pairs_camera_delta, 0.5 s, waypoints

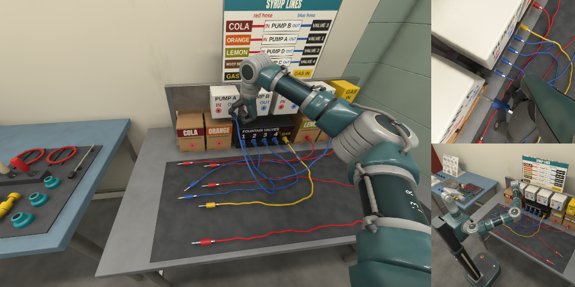R 73 -101 636, -63 46 63, 78 38 50, 4, tips 18 33 106, 19 59 109, 6 45 63, -10 43 56, -22 41 51. Base. Head -6 41. Camera 567, 0 -75 -66

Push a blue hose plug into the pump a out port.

position x=+0 y=-2 z=+4 rotation rx=+0.1 ry=+0.1 rz=+0.1 grip=-4 thumb thumb_x=+1 thumb_y=+22 thumb_z=-14 index index_x=+5 index_y=-23 index_z=-17 middle middle_x=+0 middle_y=+0 middle_z=+0 ring ring_x=+0 ring_y=+0 ring_z=+0 little little_x=+0 little_y=+0 little_z=+0 | base forward=+0 left=+0 turn_left=+0.0 | head pan=+0.0 tilt=+0.1
